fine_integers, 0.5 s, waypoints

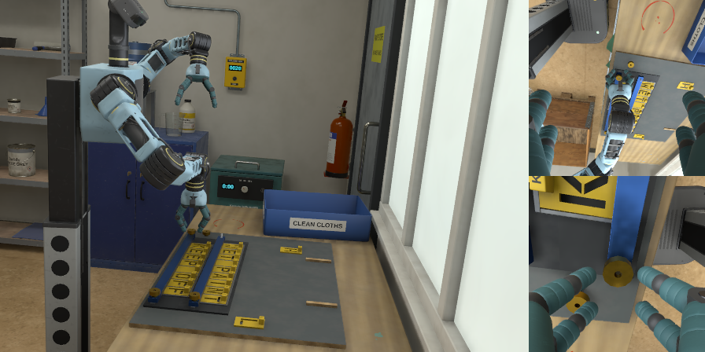R 310 -84 56, -1 9 -100, -100 2 1, 35, tips 18 -26 131, 19 26 131, -19 25 131, -19 -26 131. L 302 141 444, -1 -34 -94, 100 0 -1, 112, tips 19 66 131, 19 -66 131, -19 -66 131, -19 66 131. Base. Camera 330 -1801 652, 12 97 -23, 99 -10 7
31017,-8422,5595,-21582,22057,1041,3539,1847,-2560,13065,1857,2599,13081,-1857,2542,13098,-1857,-2614,13087,30162,14073,44437,20371,20309,-3657,11170,1856,6610,13104,1857,-6606,13105,-1857,-6607,13105,-1857,6614,13101,0,0,0

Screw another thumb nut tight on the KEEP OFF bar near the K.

29420,-9272,5315,-30039,8647,1324,3583,1847,-2557,13062,1857,2630,13052,-1857,2506,13071,-1857,-2545,13068,30159,14084,44440,20376,20312,-3653,11170,1856,6610,13105,1857,-6606,13105,-1857,-6606,13105,-1857,6614,13101,-4,-8,1
